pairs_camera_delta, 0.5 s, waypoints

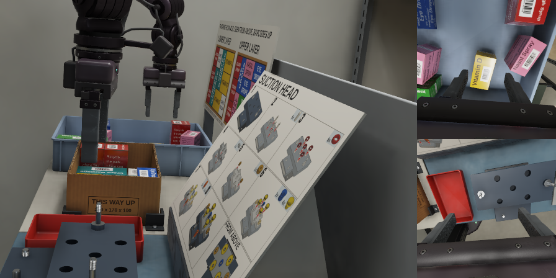R -162 6 781, -9 97 22, 8 22 -97, 110. L -128 -72 1493, -9 97 22, 99 5 16, 64. Base. Camera 409, 9 -97 -22

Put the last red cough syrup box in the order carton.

R: position x=+0 y=+0 z=+0 | L: position x=+42 y=-16 z=+114 rotation rx=+0.0 ry=+0.0 rz=+0.1
